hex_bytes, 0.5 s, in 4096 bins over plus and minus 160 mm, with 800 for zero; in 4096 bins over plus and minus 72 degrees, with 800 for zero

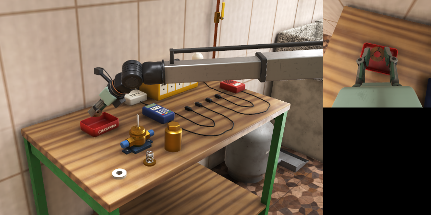R -228 525 1112, -61 72 33, 48 0 88, 37. Camera 602, 1 42 91, 100 -2 0

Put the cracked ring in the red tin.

6A07BB980800800800FFD
